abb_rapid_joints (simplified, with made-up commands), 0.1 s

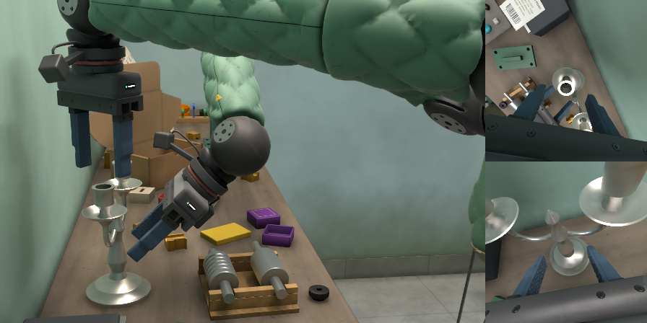R joints -53 142 42 123 54 -69 117, 780 -244 84, 66 -30 -69, -42 -91 0, 67. L joints 106 3 -93 69 -75 93 -90, 841 -206 224, 0 0 -100, 41 -91 0, 66. Torso joints 506. Base. Camera 1060 518 436, -50 -82 -27, -86 51 2
T_ROB_R: MoveAbsJ [-52.8,141.7,42.1,122.6,54.0,-69.4,116.8], v10, fine, tool0;
T_ROB_R: g_MoveTo 66.7;
T_ROB_L: MoveAbsJ [105.8,3.4,-93.0,69.4,-75.2,93.3,-89.6], v10, fine, tool0;
T_ROB_L: g_MoveTo 65.7;
Set_torso [506.0];
Set_base [0.0,0.0,0.0];

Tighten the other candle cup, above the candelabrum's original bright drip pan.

T_ROB_R: MoveAbsJ [-50.3,141.8,42.9,125.3,56.4,-71.2,117.0], v300, fine, tool0;
T_ROB_R: g_MoveTo 70.7;
T_ROB_L: MoveAbsJ [107.2,3.0,-91.9,67.7,-74.1,95.1,-90.4], v300, fine, tool0;
T_ROB_L: g_MoveTo 69.7;
